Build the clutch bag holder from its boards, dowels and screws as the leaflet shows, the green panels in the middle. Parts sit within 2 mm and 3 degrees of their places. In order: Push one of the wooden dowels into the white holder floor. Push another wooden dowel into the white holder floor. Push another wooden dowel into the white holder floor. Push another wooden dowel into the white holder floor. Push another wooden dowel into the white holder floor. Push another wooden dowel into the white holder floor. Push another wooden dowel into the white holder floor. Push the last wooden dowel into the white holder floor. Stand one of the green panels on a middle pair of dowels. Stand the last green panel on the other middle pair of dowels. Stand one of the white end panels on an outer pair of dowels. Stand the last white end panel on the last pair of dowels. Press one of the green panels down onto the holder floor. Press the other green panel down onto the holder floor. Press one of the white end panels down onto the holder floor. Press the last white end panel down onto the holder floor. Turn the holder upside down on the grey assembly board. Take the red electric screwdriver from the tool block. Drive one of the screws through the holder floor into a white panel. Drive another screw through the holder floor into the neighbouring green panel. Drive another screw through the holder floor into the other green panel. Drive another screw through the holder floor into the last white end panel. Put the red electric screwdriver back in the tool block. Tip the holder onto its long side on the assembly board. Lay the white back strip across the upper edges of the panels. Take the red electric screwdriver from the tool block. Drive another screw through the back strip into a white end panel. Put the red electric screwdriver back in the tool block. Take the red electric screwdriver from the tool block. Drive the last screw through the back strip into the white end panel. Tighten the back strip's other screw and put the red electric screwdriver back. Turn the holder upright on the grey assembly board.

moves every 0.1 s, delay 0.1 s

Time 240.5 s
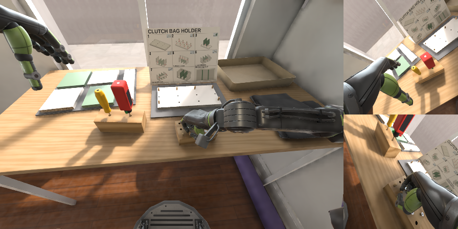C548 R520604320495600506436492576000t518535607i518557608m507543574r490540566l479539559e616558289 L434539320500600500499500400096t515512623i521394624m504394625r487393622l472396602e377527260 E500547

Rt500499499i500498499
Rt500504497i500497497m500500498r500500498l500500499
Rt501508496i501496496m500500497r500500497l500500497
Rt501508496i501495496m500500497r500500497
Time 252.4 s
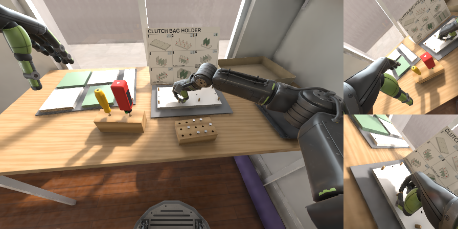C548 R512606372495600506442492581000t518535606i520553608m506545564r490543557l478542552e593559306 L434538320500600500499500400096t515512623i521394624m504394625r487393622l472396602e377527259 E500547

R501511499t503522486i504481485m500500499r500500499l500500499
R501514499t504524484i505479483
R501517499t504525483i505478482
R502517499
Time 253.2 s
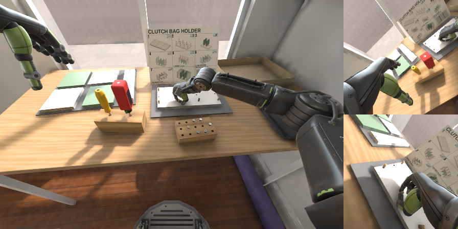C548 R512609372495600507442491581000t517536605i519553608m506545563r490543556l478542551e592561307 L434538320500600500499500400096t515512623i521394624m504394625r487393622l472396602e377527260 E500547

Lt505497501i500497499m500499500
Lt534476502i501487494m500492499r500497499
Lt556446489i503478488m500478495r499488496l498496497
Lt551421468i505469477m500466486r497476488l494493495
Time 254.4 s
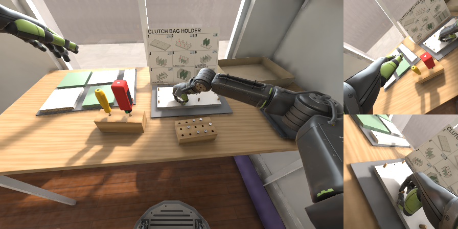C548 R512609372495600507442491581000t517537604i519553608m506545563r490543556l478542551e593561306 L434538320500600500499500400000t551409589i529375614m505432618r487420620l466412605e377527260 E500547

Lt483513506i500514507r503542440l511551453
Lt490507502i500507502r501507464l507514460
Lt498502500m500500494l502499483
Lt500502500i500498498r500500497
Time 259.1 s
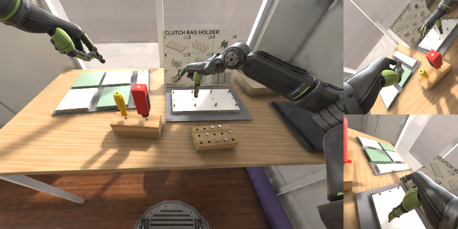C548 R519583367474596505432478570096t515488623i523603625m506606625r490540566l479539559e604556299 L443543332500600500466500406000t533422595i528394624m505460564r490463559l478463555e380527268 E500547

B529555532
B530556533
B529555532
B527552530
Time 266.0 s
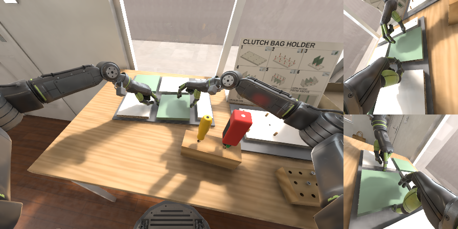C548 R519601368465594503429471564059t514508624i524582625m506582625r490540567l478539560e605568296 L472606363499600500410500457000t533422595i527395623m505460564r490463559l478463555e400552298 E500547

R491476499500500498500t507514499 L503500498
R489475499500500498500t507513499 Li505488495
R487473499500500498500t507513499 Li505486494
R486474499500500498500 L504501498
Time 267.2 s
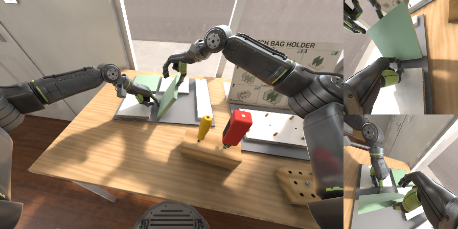C548 R502573369478598501425483564051t519516625i524582625m506582625r490540567l478539560e589549308 L471608363499600500410499457000t533422595i529389621m505460564r490463559l478463555e401553299 E500547

R479495501501501498500t501505499 L500496499i505488493
R480496500500501498500t499502500 L499495499
R482498500500500498500t498499501 L498496499
R485498501t497497501 L498497500i501494496
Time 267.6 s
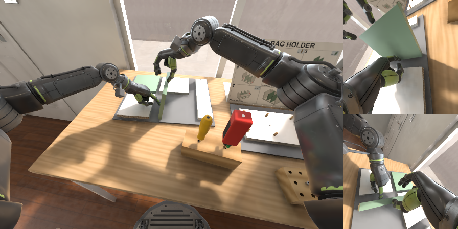C548 R494571370482598501425486564048t519520624i524582625m506582625r490540567l478539560e580545310 L470607363499600500409499458000t533422595i533380616m505460564r490463559l478463555e400553298 E500547

R487499500501500499500t497495501 L498497500i500497498
R489500500501501498500t497495500 L498497499i499499500
R490500500t497495500 L497497499i499501501
R491500500500500499500t498495500 L497497500i498506503
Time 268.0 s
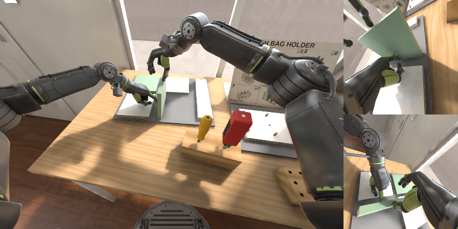C548 R488570370484599502425487565053t516514625i524582625m506582625r490540567l478539560e575543311 L469606363499600500409499458000t533422595i532378615m505460564r490463559l478463555e399553297 E500547

R493500500t498496500 L498498500i497509505
R495500500t499496500 L499498499i497508504
R497501499 Li498506503
R499501499
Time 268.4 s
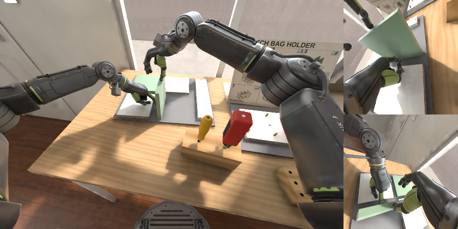C548 R486570371485599501424488564056t514511625i524582625m506582625r490540567l478539560e572543312 L468606363499600500409500458000t533422595i529388620m505460564r490463559l478463555e399553297 E500547

Li500502501
R500501499500500500500t501499500 L500499500
hold
L501499499
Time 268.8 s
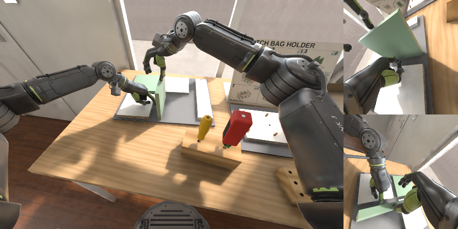C548 R485570371485599501424488564057t514510624i524582625m506582625r490540567l478539560e571543312 L468606363499600500409500458000t533422595i529390621m505460564r490463559l478463555e399553297 E500547

R501499498t502500500 L501497499
R501493498 L497488499
R501486499501500500500t501505500i500495500m500495500 L493479500500499500500
R501483498502498499500 L492476499500497500500
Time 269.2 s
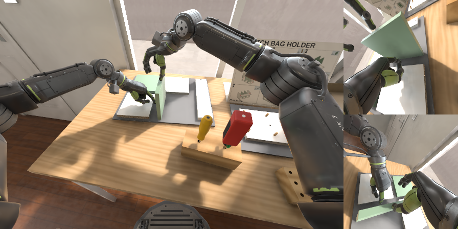C548 R485567371485599501424488564055t515511624i524581625m506581625r490540567l478539560e571541311 L466602363500600500409500458000t533422595i529390621m505460564r490463559l478463555e398551296 E500547

R502485497504494497500t500505500i500495500m500495500 L492479499500493500500
R504491495507489495500t500504500i500497500m500497500 L490487498500485500500
R506497492511484492500t500504500r500500499l501500499 L487495496500478500500
R507501490513481491500t501518497i499491499m500491498r500500497l501500498e507498499 L485500494500474500500e486489484
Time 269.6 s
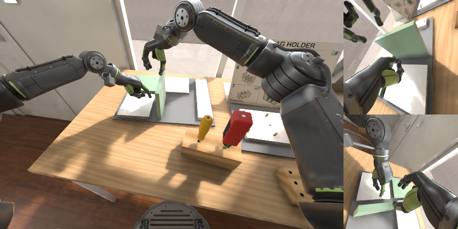C548 R487564369492599510414488550044t515517624i523576625m506576625r490540566l479539560e571540311 L461596362500600500420500439000t533422595i529390621m505460564r490463559l478463555e393547292 E500547

R508502489513479490500t500506499i500496499m500496499r500500499l500500499 L484502494501472500500e487489485
R509502489513479490500t500497500i500502500m500502500r500500501l500500501 L485504494501472500500e490493488
R508503490512481491500l500500501 L487504494500474500500e493495491
R506503492510484492500 L490503496500479500500e497495495
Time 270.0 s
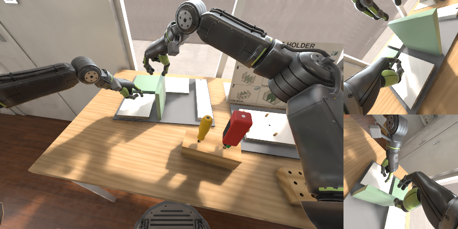C548 R490565366500596527403494523037t515522624i523573625m506574625r490540566l479539559e574539311 L455598361500600500448500415000t533422595i529390621m505460564r490463559l478463555e389544287 E500547

R504501495508489494500 L494501498500484500500e499497498
R502499497504494497500 L498500499500491500500
hold
hold
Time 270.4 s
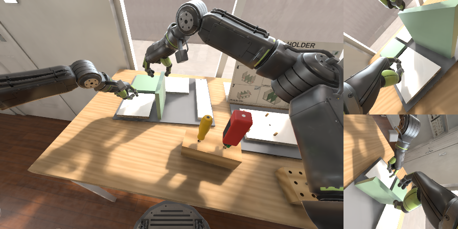C548 R491566365503593536400500509042t515519624i523575625m506576625r490540566l479539560e576540310 L452599360500600500465500406000t533422595i529390621m505460564r490463559l478463555e388543286 E500547

hold
R500509499
R500519499
R500524499500501500500
R501524499
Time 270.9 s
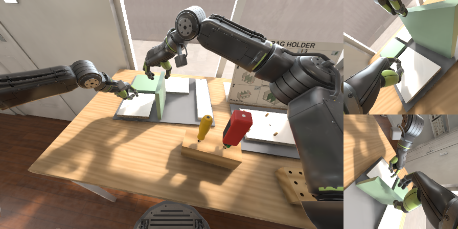C548 R490571365503593536400500509042t515519624i523575625m506576625r490540566l479539560e577543311 L452599360500600500465500406000t533422595i529390621m505460564r490463559l478463555e388543286 E500547

R501523498
R501518499
R501510499
hold
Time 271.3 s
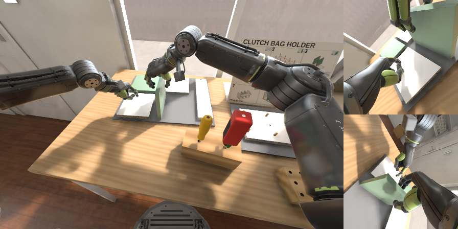C548 R490580365503593536400500510042t515519624i523575625m506576625r490540566l479539560e578547311 L452599360500600500465500406000t533422595i529390621m505460564r490463559l478463555e388543286 E500547

hold
Rt500504500i500495500m500496500
hold
Rt500504500i500495500m500496500
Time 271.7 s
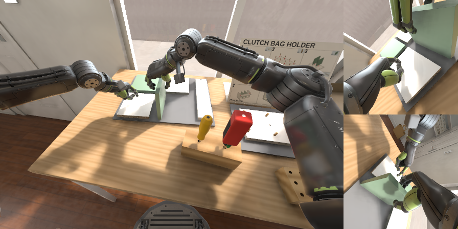C548 R490581365503593536400500510037t515521624i523572625m506573625r490540566l479539560e578548311 L452599360500600500465500406000t533422595i529390621m505460564r490463559l478463555e388543286 E500547

Rt500503500i500495500m500496500
Rt499503500i500495500m500496500
Rt499503500i500495500m500496500
Rt500503500i500495500m500496500
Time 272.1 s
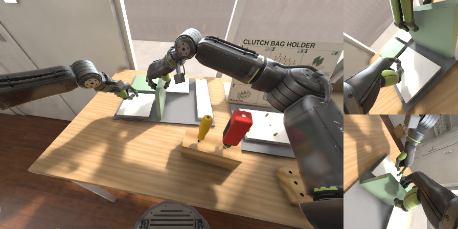C548 R490581365503593536400500510027t515525624i523565625m506568625r490540566l479539560e578548311 L452599360500600500465500406000t533422595i529390621m505460564r490463559l478463555e388543286 E500547

Rt500503500i500495500m500496500
Rt500503500i500495500m500496500
Rt500504500i500495500m500496500
Rt500504500i500495500m500496500
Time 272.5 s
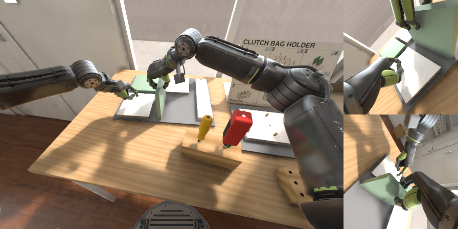C548 R490581365503593536400500510017t515529624i523559625m506563625r490540566l479539560e578548311 L452599360500600500465500406000t533422595i529390621m505460564r490463559l478463555e388543286 E500547

Rt500504500i500495500m500496500
Rt500499500i500500499m500496500
Ri500500499m500496500
Rm500496500
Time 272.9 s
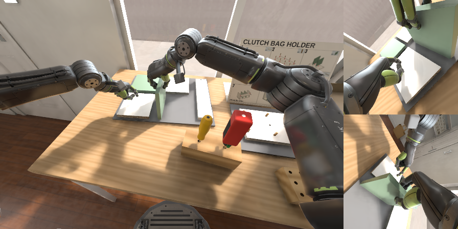C548 R490581365503593536400500510015t515529624i524558626m506558625r490540566l479539560e578548311 L452599360500600500465500406000t533422595i529390621m505460564r490463559l478463555e388543286 E500547

Rt500502500m501500500
Rt501508498i500498499m500499499r500500499l500500499
Rt501514496i499495498m500496497r500500497l500500497
R501498499t501516495i499493497m499493496l501500497
R501489499r500500497
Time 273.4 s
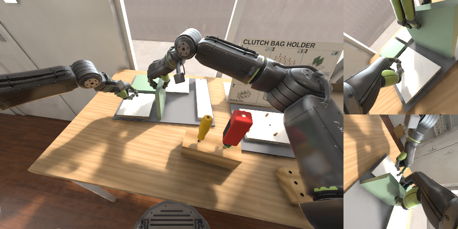C548 R490581365503593536400500510012t515531624i524558625m506558625r490540564l478539558e578548311 L452599360500600500465500406000t533422595i529390621m505460564r490463559l478463555e388543286 E500547

R501478499t501514496r500500497l501501498
R501471498i498493498m500493497l501500498e497484499 L501498498
R504469496r500500497l500500498e501483497 L501497498
R515472492500499500500l500500498e511488495 L501492499
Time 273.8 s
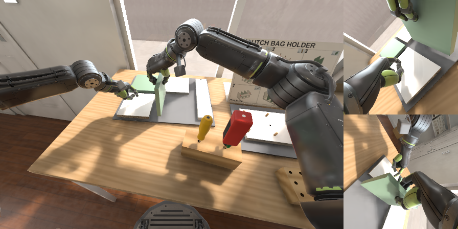C548 R491574365503593535400500510011t515531624i524557625m506557624r490540561l479540555e577544311 L452599360500600500465500406000t533422595i529390621m505460564r490463559l478463555e388543285 E500547

R526478487500498500500r500501497l500500498e521493493 L501486499
R530484486500498500500e526497491 L502484499
R527489487500498500500r500501498l500501498e522499492 L501487499
R515494492e513501495 L500492499
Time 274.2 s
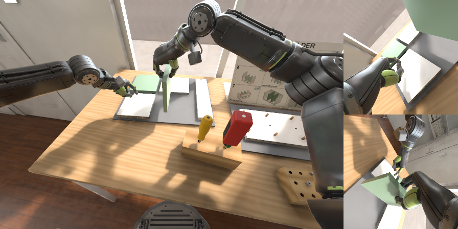C548 R501564360503593536400500507011t515531624i523557625m506557625r490541558l479540553e587540307 L453594360500600500465500406000t533422595i529390621m505460564r490463559l478463555e388541285 E500547

R504497496e504500498 L500496499
Rr499501499l500501499
hold
L501499499
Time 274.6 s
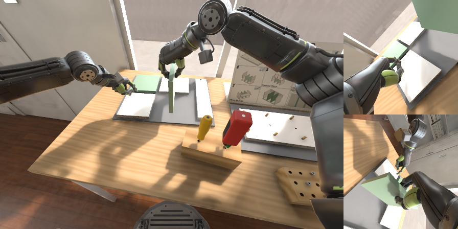C548 R503564359502593536400500506011t515531624i523557625m506557625r490541557l478541551e588540306 L452593360500600500465500406000t533422595i529390621m505460564r490463559l478463555e388540285 E500547

Rr500502499 B500494498
R501498499 B500483494
B499471490
B498461487
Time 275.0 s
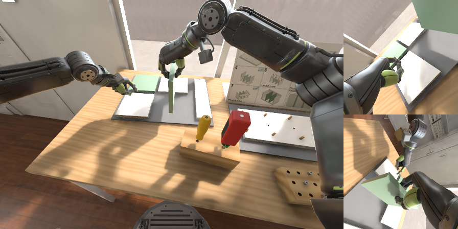C548 R504563359503593536400501506011t515531624i523557625m506557625r490543556l478542551e593540306 L453593360501600500465500406000t533422595i529390621m505460564r490463559l478463555e393540286 E500547

B498452484
B498444481
B497439479
B497437478
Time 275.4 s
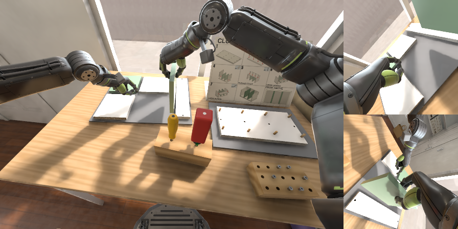C548 R504563359502593536400500506011t515531624i523557625m506557625r490543556l478542551e593540305 L453593360500600500465500406000t533422595i529390621m505460564r490463559l478463555e393540286 E500547

B497436478
B497438478
B498442480
B498448482
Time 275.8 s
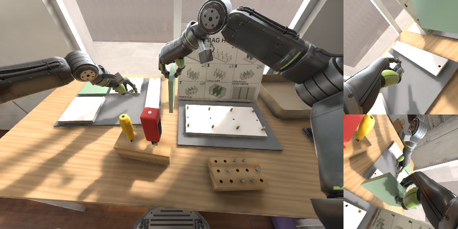C548 R503564359502593536400500506011t515531624i523557625m506557625r490543556l478542551e588540306 L452593360500600500465500406000t533422595i529390621m505460564r490463559l478463555e388540285 E500547

B498455485
B499465488
B500476492
B500488496
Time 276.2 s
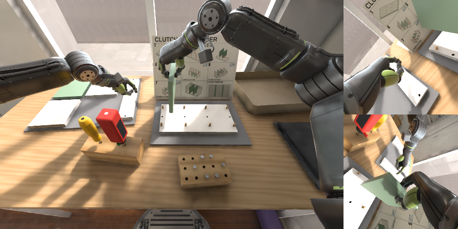C548 R503563359502593536400499506011t515531624i523557625m506557625r490543556l478542551e588540306 L452592360499600500465500406000t533422595i529390621m505460564r490463559l478463555e388540285 E500547

hold
hold
hold
hold
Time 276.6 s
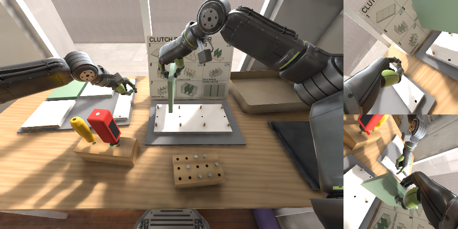C548 R503564359502593536400500506011t515531624i523557625m506557625r490543556l478542551e589540306 L452593360500600500465500406000t533422595i529390621m505460564r490463559l478463555e388540285 E500547

hold
hold
hold
hold
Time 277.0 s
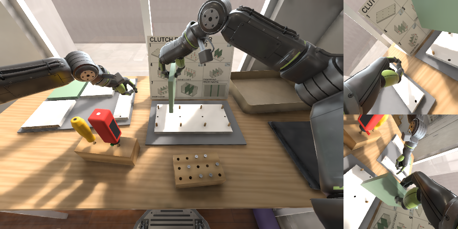C548 R503563359502593536400500506011t515531624i523557625m506557625r490543556l478542551e588540306 L452593360500600500465500406000t533422595i529390621m505460564r490463559l478463555e388540285 E500547

R512499493500499500500
R525501487500498500500
R537502481500498500500
R543503478500498500500
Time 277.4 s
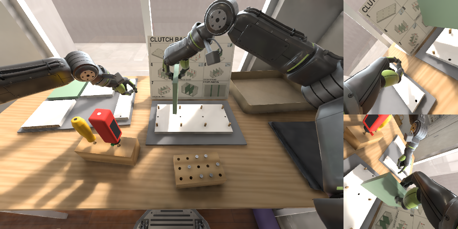C548 R508564356502593536400500505011t515531624i523557625m506557625r490543556l478542551e594541304 L452593360500600500465500406000t533422595i529390621m505460564r490463559l478463555e388540285 E500547

R545504477500497500500
R543504477500497500500e537509473
R536503481500498500500e529506476
R526501486499498500500e520505482
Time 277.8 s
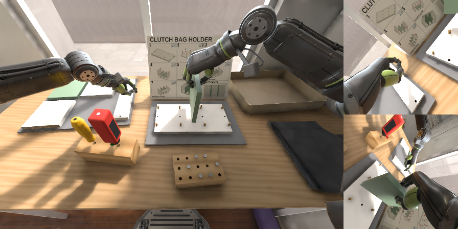C548 R526566347500593537400500501011t515531624i523557625m506557625r490543556l478542551e610546294 L452593360500600500465500406000t533422595i529390621m505460564r490463559l478463555e388540285 E500547

R514500492t500513496e509502491
Re503500497
hold
hold
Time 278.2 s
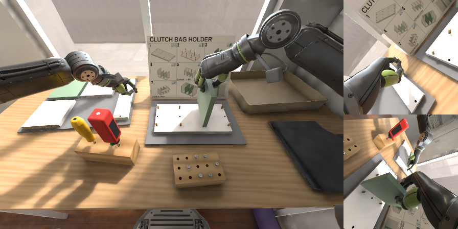C548 R534567343499593536400500499011t515531624i523557625m506557625r490543556l478542551e615547289 L452593360500600500465500406000t533422595i529390621m505460564r490463559l478463555e388540285 E500547

R508500498
R514501498
R512503499
R505504501500499500500
